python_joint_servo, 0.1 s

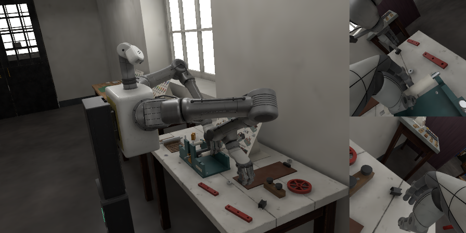R joints 83 55 -113 135 70 -95 -170, 453 -278 102, -2 0 -100, 2 -100 0, 38, tips 14 24 134, 25 78 136, 7 77 136, -11 78 132. L joints 95 45 -122 110 -56 8 135, 449 14 129, 0 0 -100, 1 100 0, 16, tips 16 -33 134, 26 -66 136, 7 -66 135, -11 -65 131. Torso joints 782. Base. Camera -208 -1206 794, 34 89 -31, 92 -39 -11
right.servo_j([1.449, 0.962, -1.976, 2.364, 1.225, -1.655, -2.965])
right.gripper.move(0.038)
right.move_thumb(0.014, 0.024, 0.134)
right.move_index(0.025, 0.078, 0.136)
right.move_middle(0.007, 0.077, 0.136)
right.move_ring(-0.011, 0.078, 0.132)
left.servo_j([1.654, 0.783, -2.136, 1.926, -0.971, 0.147, 2.351])
left.gripper.move(0.016)
left.move_thumb(0.016, -0.033, 0.134)
left.move_index(0.026, -0.066, 0.136)
left.move_middle(0.007, -0.066, 0.135)
left.move_ring(-0.011, -0.065, 0.131)
torso.move(0.782)
base.move(0.000, 0.000, 0.000)

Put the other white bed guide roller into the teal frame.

right.move_thumb(0.014, 0.023, 0.134)
right.move_middle(0.007, 0.078, 0.135)
left.servo_j([1.652, 0.786, -2.135, 1.925, -0.971, 0.148, 2.348])
left.gripper.move(0.001)
left.move_thumb(0.019, -0.067, 0.120)
left.move_index(0.022, -0.046, 0.128)
left.move_middle(0.006, -0.057, 0.132)
left.move_ring(-0.011, -0.060, 0.130)
